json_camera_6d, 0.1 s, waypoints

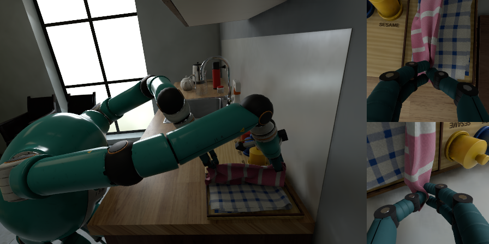R 274 116 580, 49 61 63, 2 -73 69, 0, tips 0 -10 145, 12 2 147, -12 3 147. L 88 126 604, 52 78 35, -5 43 -90, 0, tips 0 6 146, 12 -5 147, -12 -6 147. Base. Camera 456, -11 -92 -37
{"right": {"position": [0.274, 0.116, 0.580], "rotation": [-0.870, 0.323, 0.372, 0.023, -0.727, 0.686], "gripper": 0.000, "thumb": [0.000, -0.010, 0.145], "index": [0.012, 0.002, 0.147], "middle": [-0.012, 0.003, 0.147]}, "left": {"position": [0.088, 0.126, 0.604], "rotation": [0.852, -0.453, -0.262, -0.046, 0.434, -0.900], "gripper": 0.000, "thumb": [0.000, 0.006, 0.146], "index": [0.012, -0.005, 0.147], "middle": [-0.012, -0.006, 0.147]}, "base": [0.000, 0.000, 0.000]}

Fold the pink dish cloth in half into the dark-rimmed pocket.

{"right": {"position": [0.278, 0.160, 0.567], "rotation": [-0.866, 0.330, 0.377, 0.025, -0.723, 0.691], "gripper": 0.000, "thumb": [0.000, 0.001, 0.141], "index": [0.012, -0.006, 0.143], "middle": [-0.012, -0.006, 0.143]}, "left": {"position": [0.093, 0.171, 0.593], "rotation": [0.841, -0.451, -0.299, -0.113, 0.394, -0.912], "gripper": 0.000, "thumb": [0.000, -0.005, 0.140], "index": [0.012, 0.004, 0.143], "middle": [-0.012, 0.003, 0.143]}, "base": [0.000, 0.000, 0.000]}
